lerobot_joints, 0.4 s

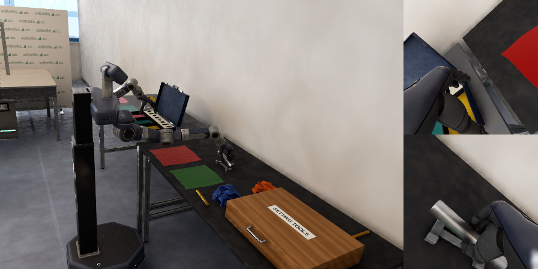R joints -13 74 57 39 -39 -63 -26, 747 -221 904, 0 0 -100, 100 7 0, 17, tips 16 31 124, 20 63 125, 3 64 125, -12 64 121, -27 60 109. L joints 84 87 -48 123 88 -97 37, 374 301 1086, 0 0 -100, -100 0 0, 96, tips 15 12 123, 21 -106 124, 4 -106 125, -13 -107 122, -28 -104 102. Torso joints 534. Base. Camera -304 -1887 1799, 43 83 -35, 90 -43 8
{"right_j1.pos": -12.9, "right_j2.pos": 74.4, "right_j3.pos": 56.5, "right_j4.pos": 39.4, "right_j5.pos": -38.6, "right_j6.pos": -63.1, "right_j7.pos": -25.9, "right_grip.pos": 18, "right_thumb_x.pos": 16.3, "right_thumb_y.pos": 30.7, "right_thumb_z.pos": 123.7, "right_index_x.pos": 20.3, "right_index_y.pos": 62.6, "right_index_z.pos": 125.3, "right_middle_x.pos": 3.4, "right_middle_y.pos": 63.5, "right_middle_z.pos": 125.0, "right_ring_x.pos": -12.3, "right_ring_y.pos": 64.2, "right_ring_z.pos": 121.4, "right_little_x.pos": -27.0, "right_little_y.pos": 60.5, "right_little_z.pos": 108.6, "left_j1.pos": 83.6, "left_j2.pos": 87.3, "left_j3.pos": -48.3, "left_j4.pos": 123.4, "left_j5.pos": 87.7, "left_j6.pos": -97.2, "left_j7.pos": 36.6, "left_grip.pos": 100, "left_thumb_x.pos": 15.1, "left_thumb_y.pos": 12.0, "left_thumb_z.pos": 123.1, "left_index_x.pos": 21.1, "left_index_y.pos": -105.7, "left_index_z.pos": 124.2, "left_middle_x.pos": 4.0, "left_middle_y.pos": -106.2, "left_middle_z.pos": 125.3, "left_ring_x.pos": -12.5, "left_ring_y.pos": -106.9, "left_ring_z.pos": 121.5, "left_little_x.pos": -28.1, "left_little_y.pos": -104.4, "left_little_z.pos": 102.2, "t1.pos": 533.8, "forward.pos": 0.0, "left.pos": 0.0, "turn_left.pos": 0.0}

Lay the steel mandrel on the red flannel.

{"right_j1.pos": -14.8, "right_j2.pos": 74.3, "right_j3.pos": 56.3, "right_j4.pos": 42.9, "right_j5.pos": -38.6, "right_j6.pos": -65.2, "right_j7.pos": -26.2, "right_grip.pos": 3, "right_thumb_x.pos": 15.3, "right_thumb_y.pos": 59.7, "right_thumb_z.pos": 111.7, "right_index_x.pos": 20.1, "right_index_y.pos": 45.2, "right_index_z.pos": 118.9, "right_middle_x.pos": 4.0, "right_middle_y.pos": 55.1, "right_middle_z.pos": 121.6, "right_ring_x.pos": -12.0, "right_ring_y.pos": 60.9, "right_ring_z.pos": 120.3, "right_little_x.pos": -27.6, "right_little_y.pos": 61.0, "right_little_z.pos": 109.3, "left_j1.pos": 83.8, "left_j2.pos": 87.2, "left_j3.pos": -48.2, "left_j4.pos": 123.6, "left_j5.pos": 87.7, "left_j6.pos": -97.2, "left_j7.pos": 36.5, "left_grip.pos": 100, "left_thumb_x.pos": 15.1, "left_thumb_y.pos": 12.0, "left_thumb_z.pos": 123.1, "left_index_x.pos": 21.1, "left_index_y.pos": -105.7, "left_index_z.pos": 124.2, "left_middle_x.pos": 4.0, "left_middle_y.pos": -106.2, "left_middle_z.pos": 125.3, "left_ring_x.pos": -12.5, "left_ring_y.pos": -106.9, "left_ring_z.pos": 121.5, "left_little_x.pos": -28.1, "left_little_y.pos": -104.4, "left_little_z.pos": 102.2, "t1.pos": 534.1, "forward.pos": 0.0, "left.pos": -0.2, "turn_left.pos": 0.0}
